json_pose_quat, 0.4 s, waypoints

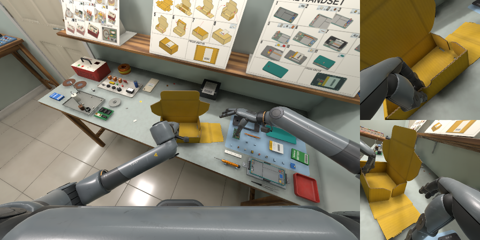R 506 -257 895, -3 42 -91, 81 54 22, 96, tips 17 -13 122, 29 106 123, 6 107 125, -18 107 121. L 453 23 850, -9 -6 -99, -99 14 8, 0, tips 17 -36 123, 24 -50 125, 6 -48 123, -12 -46 120. Base. Head 0 54. Camera 122 0 1469, 58 0 -81, 0 -100 0
{"right": {"position": [0.506, -0.257, 0.895], "rotation": [0.110, -0.444, -0.870, -0.186], "gripper": 0.096, "thumb": [0.017, -0.013, 0.122], "index": [0.029, 0.106, 0.123], "middle": [0.006, 0.107, 0.125], "ring": [-0.018, 0.107, 0.121]}, "left": {"position": [0.453, 0.023, 0.850], "rotation": [0.051, 0.657, -0.752, -0.006], "gripper": 0.000, "thumb": [0.017, -0.036, 0.123], "index": [0.024, -0.050, 0.125], "middle": [0.006, -0.048, 0.123], "ring": [-0.012, -0.046, 0.120]}, "base": [0.000, 0.000, 0.000], "head": [0.000, 0.949]}

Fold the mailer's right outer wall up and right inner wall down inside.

{"right": {"position": [0.529, -0.265, 0.892], "rotation": [0.144, -0.534, -0.788, -0.271], "index": [0.029, 0.107, 0.123]}, "left": {"position": [0.452, 0.025, 0.858], "rotation": [0.089, 0.653, -0.752, 0.032], "thumb": [0.023, -0.074, 0.103], "index": [0.022, -0.026, 0.111], "middle": [0.006, -0.039, 0.118], "ring": [-0.013, -0.043, 0.118]}}
